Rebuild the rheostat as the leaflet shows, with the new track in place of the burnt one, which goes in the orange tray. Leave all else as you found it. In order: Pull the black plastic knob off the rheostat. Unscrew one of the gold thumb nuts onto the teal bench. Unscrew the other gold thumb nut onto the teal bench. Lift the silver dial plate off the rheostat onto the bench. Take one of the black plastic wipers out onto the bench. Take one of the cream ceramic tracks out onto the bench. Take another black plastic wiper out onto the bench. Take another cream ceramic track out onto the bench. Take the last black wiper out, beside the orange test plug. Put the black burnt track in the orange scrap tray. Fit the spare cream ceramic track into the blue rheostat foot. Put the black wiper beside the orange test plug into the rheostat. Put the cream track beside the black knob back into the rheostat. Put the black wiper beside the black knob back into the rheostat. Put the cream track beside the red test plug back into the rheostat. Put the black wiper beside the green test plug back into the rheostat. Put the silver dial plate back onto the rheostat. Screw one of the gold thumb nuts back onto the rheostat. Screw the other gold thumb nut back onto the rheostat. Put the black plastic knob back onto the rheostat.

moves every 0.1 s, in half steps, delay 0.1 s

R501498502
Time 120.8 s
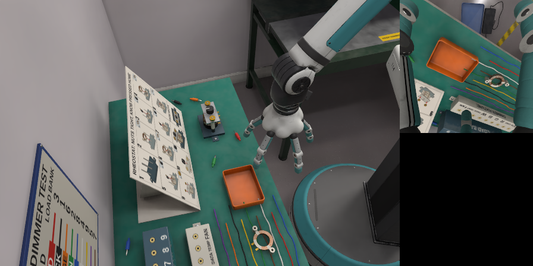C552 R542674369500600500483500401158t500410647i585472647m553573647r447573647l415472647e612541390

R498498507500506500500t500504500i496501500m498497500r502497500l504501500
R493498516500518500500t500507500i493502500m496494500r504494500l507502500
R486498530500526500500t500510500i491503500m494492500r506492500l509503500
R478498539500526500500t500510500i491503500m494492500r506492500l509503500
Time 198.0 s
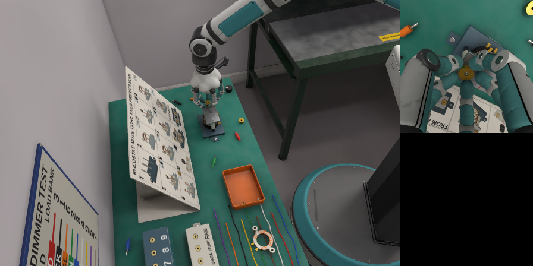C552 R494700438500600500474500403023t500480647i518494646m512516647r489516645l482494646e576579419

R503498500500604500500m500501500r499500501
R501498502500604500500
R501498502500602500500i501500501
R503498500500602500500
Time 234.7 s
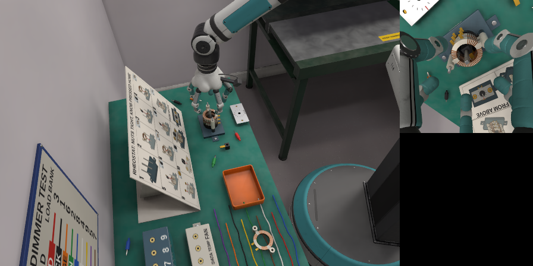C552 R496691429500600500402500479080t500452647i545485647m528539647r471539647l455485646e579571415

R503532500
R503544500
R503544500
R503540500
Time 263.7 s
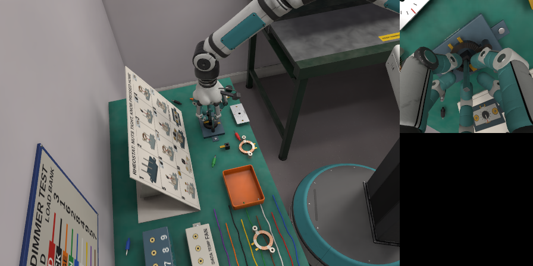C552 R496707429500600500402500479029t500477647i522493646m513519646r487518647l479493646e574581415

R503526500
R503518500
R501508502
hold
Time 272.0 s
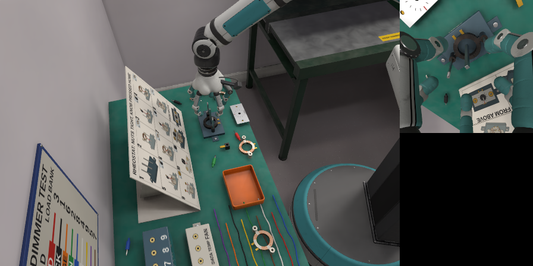C552 R496696429500600500402500479080t500452647i546485646m528539646r472539647l454485647e578573415

R503562500
R503554500
R503546500
R504538502
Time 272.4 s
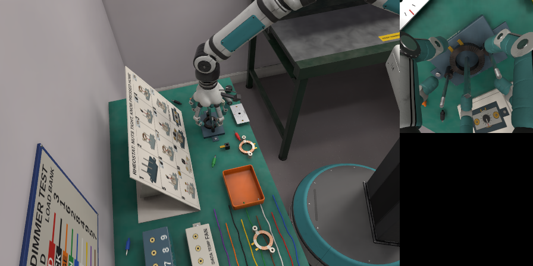C552 R496709429500600500402500479080t500452647i546485646m528539646r472539647l454485647e574582416

R503528503
R501518502
R503510500
R503502500
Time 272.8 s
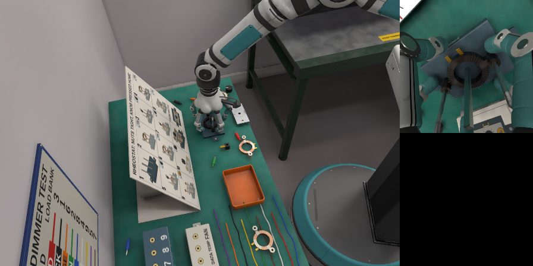C552 R496717429500600500402500479080t500452647i546485646m528539646r472539647l454485647e572586416

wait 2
Rt500504499i497501500m498497500r502497500l503501500
Rt500506499i496502500m497496500r503496500l505502500
Ri496502500r503496500
R503500500500502500500t500504500i496502500m497496500r503496500l505502500
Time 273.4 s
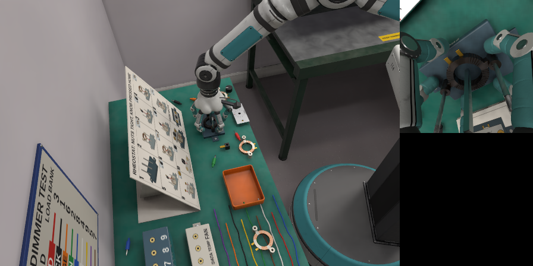C552 R496717429500600500402500479073t500456646i543486646m526536646r474537647l456486647e572586416

Rt500504500i496501500m497496500r503496500l505502500
Rt500504500i496501500m497496500r503496500l505501500
Rt500504500i496501500m497496500r503496500l505501500
Rt500504500i496501500m497496500r503496500l505501500
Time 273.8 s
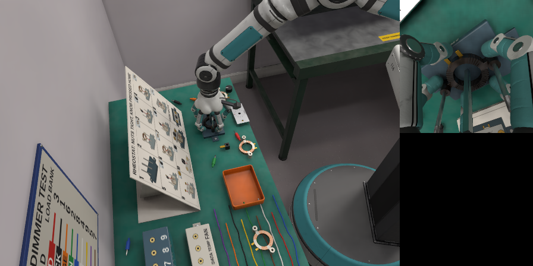C552 R496717429500600500402500480063t500461646i539487646m523532646r477532647l462488647e572586416

Rt500504500i496501500m497496500r503496500l505502500
Rt500504500i496501500m497496500r503496500l505502500
Rt500504500i496502500m497496500r503496500l505502500
Rt500504500i496502500m500501500r503496500l505502500
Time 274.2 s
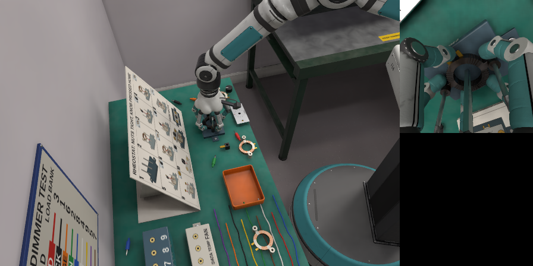C552 R496717429500600500402500480054t500466646i536488646m521529647r479529647l466489647e572586416

Rt500504500i496502500m501501500r500500499l505502500
Rt500499500i496502500l505502500
Ri496502500r499500500l500501500
Rt500501500i500501500m499499500l501501500
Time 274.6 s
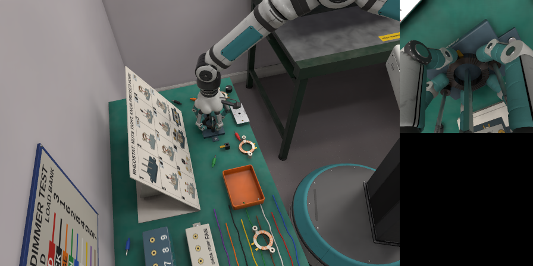C552 R496716429500600500402500480054t500467646i531489647m522529647r479529647l470490647e572586416

Rt500506499i494502498m495494498r504494498l508503497
R501498502t500510497i488504495m491488495r508489495l514505494
R501486502t500512495i483506493m489485493r511485493l519506492
R501470502498498501500r510486493
R501458502r510487494l517506492
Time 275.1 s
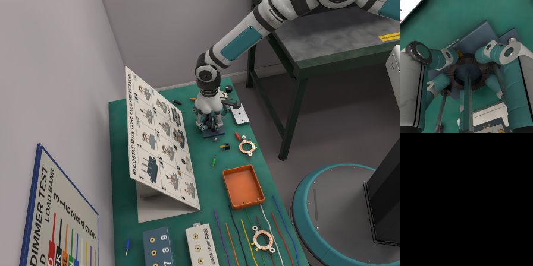C552 R496715429500600500402500479049t500470646i530490646m520527646r480527646l471490647e573584416

R501452502500500500500
R501452502
R500454500
R500454500
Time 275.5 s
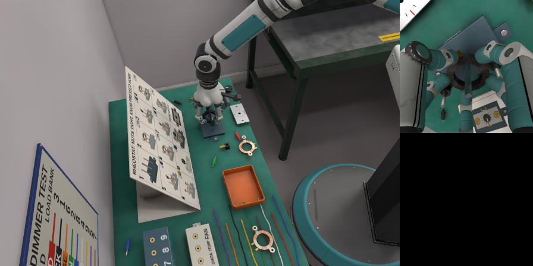C552 R496706429500600500402500479049t500470646i530490646m520527646r480527646l471491646e575580415

R501452502
R501454502
R501462502
R501476502
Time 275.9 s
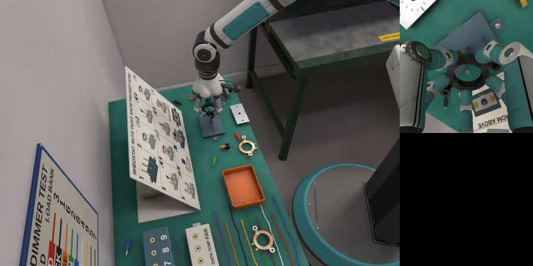C552 R496696429500600500402500479049t500470646i530490646m520527646r480527646l471491646e578573415

hold
R503498500
hold
R503498497
R510498481
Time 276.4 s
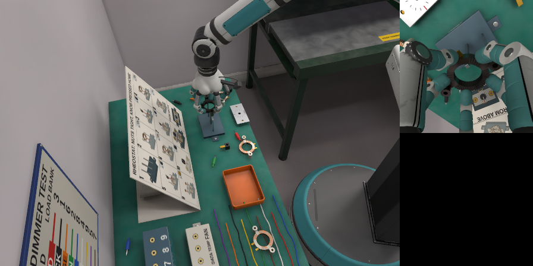C552 R496694429500600500402500479049t500470646i530490646m520527646r480527646l471491646e579572415

R517496460
R524496434
R531498415
R535498407
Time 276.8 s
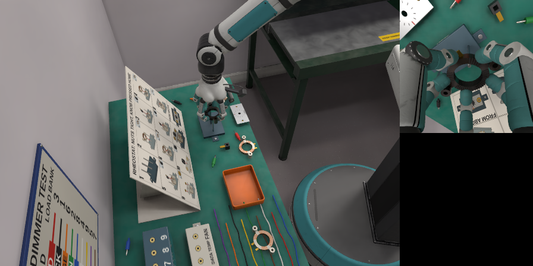C552 R500694418500600500402500479049t500470646i530490646m520527646r480527646l471491646e580569411

R535498404
R535496404
R537498406
R537498406
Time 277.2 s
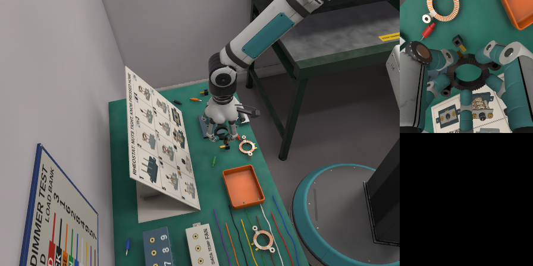C552 R507694396500600500402500479049t500470646i530490646m520527646r480527646l471491646e583564400

R535498404
R535500404
R535506407
R531518418
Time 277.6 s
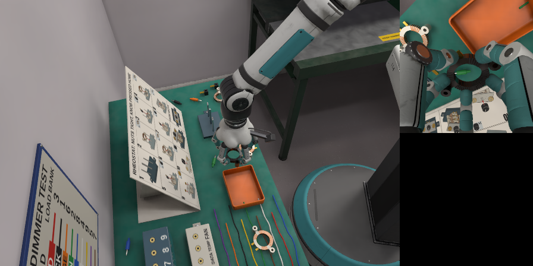C552 R514695375500600501402500479049t500470646i530490646m520527646r480527646l471491646e587561390

R525530433i484505493m489487493r510488494l517504492
R518536459
R509534482
R505520496
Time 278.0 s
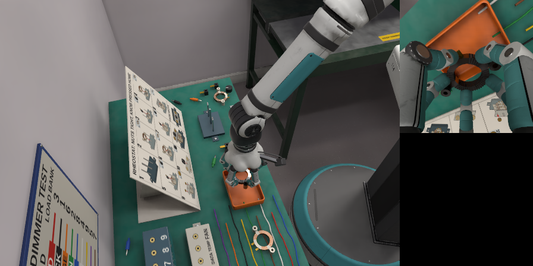C552 R519702362500600501402500479049t500470646i530490646m520527646r480527646l472490646e586564382

hold
R503498500498498501500
hold
R501496502500500500500
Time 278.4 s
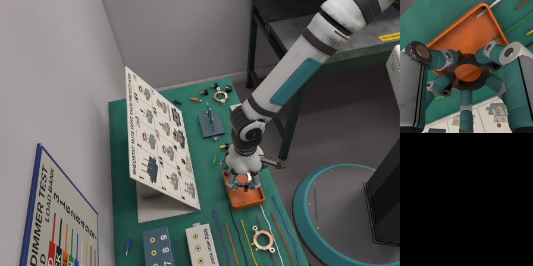C552 R519704362500600500402500478049t500470646i530490646m520527646r480527646l472490646e585565381

hold
hold
R501518502
R500536500500502500500
